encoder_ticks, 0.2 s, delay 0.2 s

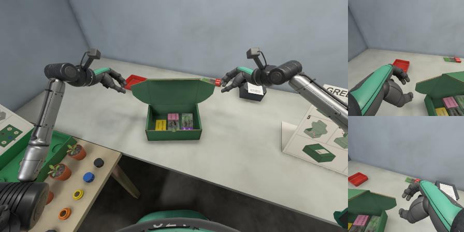R joints 34 57 -30 102 58 -50 55, 574 -241 203, 16 55 -82, 97 -26 1, 28, tips 15 25 125, 24 68 125, 6 69 125, -10 41 66, -22 39 59. L joints 30 24 -8 97 42 -72 33, 593 184 199, 9 -56 -82, -99 -15 0, 28, tips 15 -25 124, 23 -68 125, 6 -69 125, -10 -40 66, -22 -39 60. Torso joints 304. Base. Head -3 46. Camera 108 -4 575, 64 -4 -76, -5 -100 0
2437,2698,1702,3214,2711,1477,2679,28,15,25,125,24,68,125,6,69,125,-10,41,66,-22,39,59,2388,2318,1958,3149,2524,1234,2425,28,15,-25,124,23,-68,125,6,-69,125,-10,-40,66,-22,-39,60,304,0,0,2048,2014,2572

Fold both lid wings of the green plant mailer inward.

2461,2640,1676,3225,2634,1450,2729,28,15,24,125,24,68,125,6,68,125,-10,40,65,-21,39,60,2393,2282,1919,3171,2461,1237,2481,28,15,-25,124,23,-68,125,6,-69,125,-10,-40,66,-21,-39,60,304,0,0,2048,2013,2572
